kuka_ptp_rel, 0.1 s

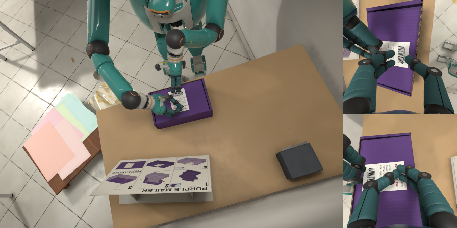R joints 64 26 -41 65 90 -76 27, 533 11 116, -10 66 -75, 99 15 0, 0, tips 0 -8 144, 12 1 146, -12 4 146. L joints 39 -3 -23 112 7 -114 47, 441 -1 136, 37 -17 -91, -93 -17 -34, 20, tips 0 19 146, 12 -18 147, -12 -18 147. Torso joints 482. Base. Camera 877 138 1022, -32 -16 -93, 2 98 -18

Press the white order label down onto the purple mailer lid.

R: PTP_REL {A1 -0.92, A2 1.64, A3 0.71, A4 1.71, A5 -0.28, A6 0.44, A7 1.65}
R: SET_thumb({thumb_x 0.0, thumb_y 4.1, thumb_z -1.7})
R: SET_index({index_x 0.0, index_y -2.3, index_z -1.7})
R: SET_middle({middle_x 0.0, middle_y -3.3, middle_z -1.1})
L: PTP_REL {A1 -0.13, A2 0.91, A3 -0.73, A4 0.60, A5 -1.09, A6 1.69, A7 -0.27}
L: GRIP(20.7)
